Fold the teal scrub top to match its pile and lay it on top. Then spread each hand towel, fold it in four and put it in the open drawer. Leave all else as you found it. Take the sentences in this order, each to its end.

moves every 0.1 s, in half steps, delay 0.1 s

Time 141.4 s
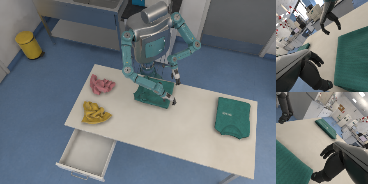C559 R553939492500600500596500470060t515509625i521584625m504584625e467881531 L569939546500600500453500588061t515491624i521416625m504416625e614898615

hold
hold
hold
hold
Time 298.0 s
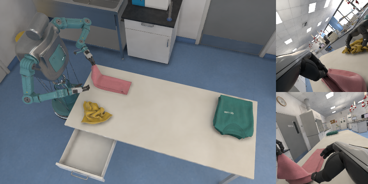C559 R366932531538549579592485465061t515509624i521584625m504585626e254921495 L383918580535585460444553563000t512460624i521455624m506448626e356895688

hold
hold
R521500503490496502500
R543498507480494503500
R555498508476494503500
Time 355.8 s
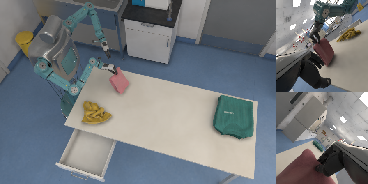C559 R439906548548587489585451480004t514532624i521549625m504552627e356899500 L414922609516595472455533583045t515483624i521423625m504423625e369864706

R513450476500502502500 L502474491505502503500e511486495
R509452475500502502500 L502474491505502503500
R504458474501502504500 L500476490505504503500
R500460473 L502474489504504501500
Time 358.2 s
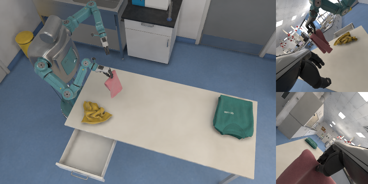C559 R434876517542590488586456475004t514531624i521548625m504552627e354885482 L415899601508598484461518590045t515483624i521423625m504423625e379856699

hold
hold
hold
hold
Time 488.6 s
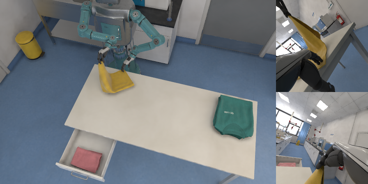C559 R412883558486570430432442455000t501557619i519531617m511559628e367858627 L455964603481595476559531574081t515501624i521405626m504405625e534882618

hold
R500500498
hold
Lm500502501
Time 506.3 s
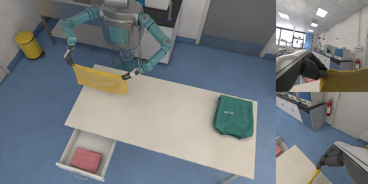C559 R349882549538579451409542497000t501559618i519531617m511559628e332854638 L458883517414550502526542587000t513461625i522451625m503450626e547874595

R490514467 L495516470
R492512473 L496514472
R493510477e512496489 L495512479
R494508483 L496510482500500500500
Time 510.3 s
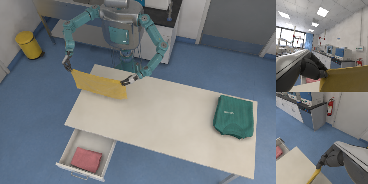C559 R347886540538578451409542497000t501559618i519531617m511559628e336855634 L456887509413550501525542587000t513461625i522451625m503450626e540877591

hold
hold
hold
hold
hold
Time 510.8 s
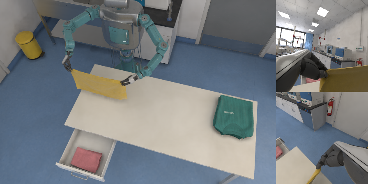C559 R347886540538578451409542497000t501559618i519531617m511559628e336855634 L456887509413550501525542587000t513461625i522451625m503450626e540877591

hold
hold
hold
R500508500 L500508500
R500516502 L500518500
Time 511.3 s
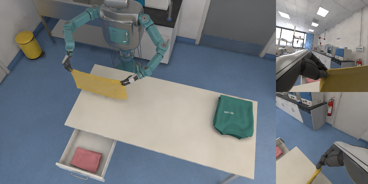C559 R347886540538578451409542497000t501559618i519531617m511559628e336855634 L456887509413550501525542587000t513461625i522451625m503450626e540877591

R500520502 L500522502
R503518503 L501518504
R503516505 L501514506
R501514506 L501512506
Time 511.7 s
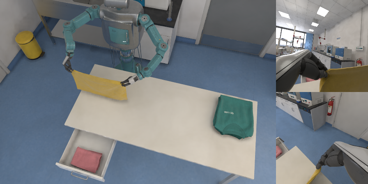C559 R347890541537578451409542497000t501559618i519531617m511559628e335857635 L456892510413550501526542587000t513461625i522451625m503450626e540880592

R502510510 L502510510
R503506514 L503508514
R504504519 L506506519
R508504525 L508504525
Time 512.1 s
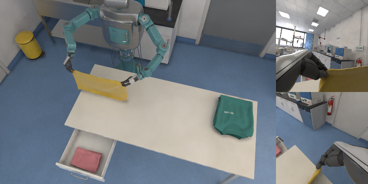C559 R348892543537578451409542497000t501559618i519531617m511559628e333858637 L457894512413550501525542587000t513461625i522451625m503450626e542881594

R508506527 L508504527
R508506527 L508504527
R507506529500498500500 L508506527500502502500
R509506529498498500500 L511508528499502502500
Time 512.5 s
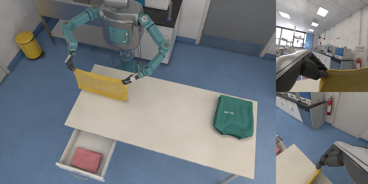C559 R350893548537578450409541497000t501559618i519531617m511559628e331859640 L458894517413550501525543587000t513461625i522451625m503450626e546881596

R509508531498500499500 L511506530
R509508531498500499500 L511506530499500502500
R507508531498498499500e482500527 L509508531497502503500
R507508531496498499500 L509510531497502503500
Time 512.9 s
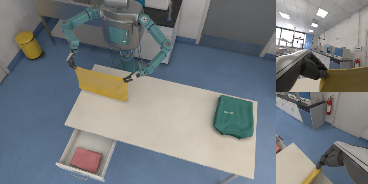C559 R352894555538577449409542495000t501559618i519531617m511559628e326861646 L461896524412548501525544586000t513461625i522451625m503450626e551884602

R509510531 L509512531e514524525
R509514529498500500500 L509514529499500502500e513528528
R508516527498500500500 L508516527497500503500
R506516527498498499500 L508514527497502503500
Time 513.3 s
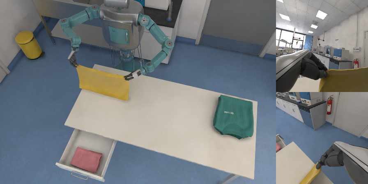C559 R353897561538576447409541494000t501559618i519531617m511559628e323862651 L462899530412547500525546585000t513461625i522451625m503450626e554888608

R507518529498498499500 L507518529499502502500
R507520529496498499500 L509520529499502502500e507528529
R509522531 L509524531497502503500
R510524533496500499500 L509526531497502505500
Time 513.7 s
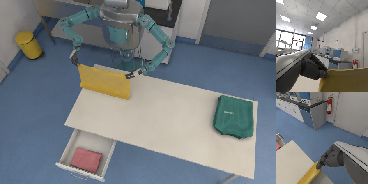C559 R355901567539574445410542492000t501559618i519531617m511559628e320865657 L464902536411545500525548584000t513461625i522450625m503450626e556894614

R510528535496500499500 L510528533497502505500
R510532535496498499500 L510532535497502505500e497542542
R510534535496498501500 L510534535495502503500e494544545
R510536535496500501500 L510536535495500503500
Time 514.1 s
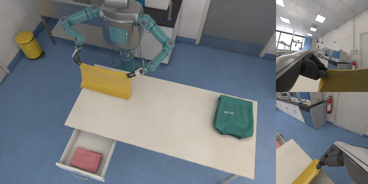C559 R357906573540572443410542490000t501559618i519531617m511559628e318867661 L466908542410543500524551583000t513461625i522450625m503450626e556899620

R510536537496500499500 L510536535497502505500
R510536537494498499500 L510538535497502505500
R508538535 L510536535497502503500
R508534533496498499500 L510534533497502503500
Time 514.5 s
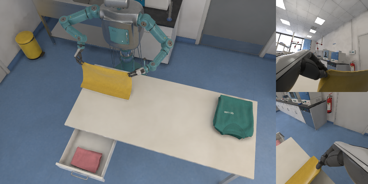C559 R359914582540570441410541487000t501559618i519531617m511559628e316871669 L468916550408540500524554581000t513461625i522450625m503450626e554909631

R507522521 L506520519
L504508507
hold
hold
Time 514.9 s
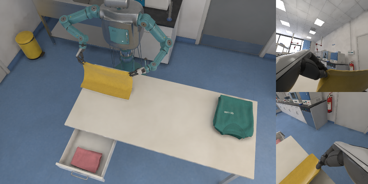C559 R360918585541569440410542486000t501559618i519531617m511559628e316872671 L470920554408539500524556580000t513461625i522450625m503450626e554911635

hold
hold
hold
hold
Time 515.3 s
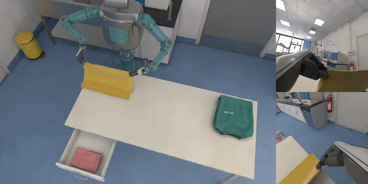C559 R360918585541569440410542486000t501559618i519531617m511559628e316872671 L470920554408539500524556580000t513461625i522450625m503450626e554911634

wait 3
R503514514496500501500 L503514514497500503500
R506528527494500501500e496504519 L506528527495502505500e478532538
R508536535494500501500 L510536533495502505500e475534543
R510536535494500499500 L510538533495502503500
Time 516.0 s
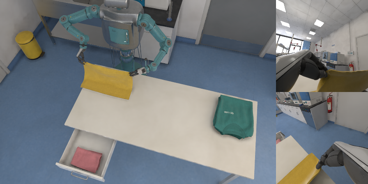C559 R361921588541568439410541485000t501559618i519531617m511559628e316873673 L470923557407538500523558579000t513461625i522450625m503450626e552914638

R510538533494498499500 L510538533495502503500
R508538533494498501500 L509536531495502505500
R510536533494500501500 L509536531495502505500
R510536533494500499500 L510536533495502503500
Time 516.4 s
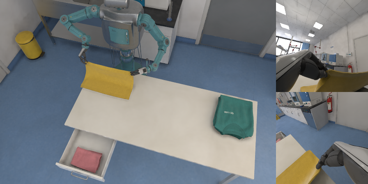C559 R363930595541565436410540482000t501559618i519531617m511559628e315877679 L472931564406534499522562576000t513461625i522450625m503450626e546920648

R509536531494498499500e504524528 L509536531495502503500
R510536533494498501500e504526528 L509536531495504505500
R507534531492500502500e507528529 L509534529495504505500
R507532529492500502500e510532535 L509534529495502503500
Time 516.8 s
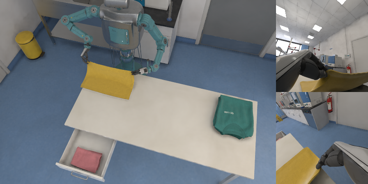C559 R365937602541562433410538480000t501559618i519531617m511559628e316882685 L474939571405531500521565573000t513461625i522450625m503450626e542923653

R509532529494500499500e512536542 L509532531495502503500
R509532531494498499500e514534544 L509530531495502503500
R509532531492498500500e515532546 L509530529495504505500e473516516
R509530529492498500500e517530547 L508530527493504506500
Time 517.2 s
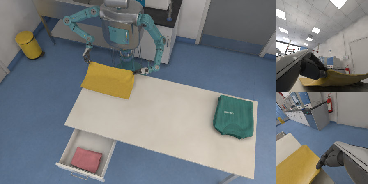C559 R367944608542558430410537477000t501559618i519531617m511559628e319889694 L476945577404529500520569570000t513461625i522450625m503450626e538925657

R507530529492498500500e519528549 L506530527493502504500
R507528529492498502500e521526548 L508528527495502503500
R508526527492500502500e523526546 L508528527495504503500
R508526525494500499500e525524546 L507524523495504503500
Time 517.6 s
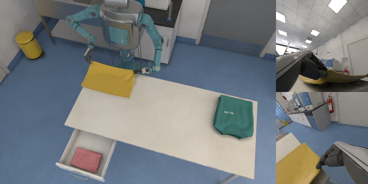C559 R369949614542555428410535474000t501559618i519531617m511558628e324894704 L478951583403526500519572566000t513461625i522450625m503450626e535926658

R507524523494498499500e523520548 L507522521495504505500
R505522523494498499500e525518546 L507522521495502505500
R505520521492498500500e527516545 L505520521495502503500
R506520519492498500500e529516545 L504518519495504503500
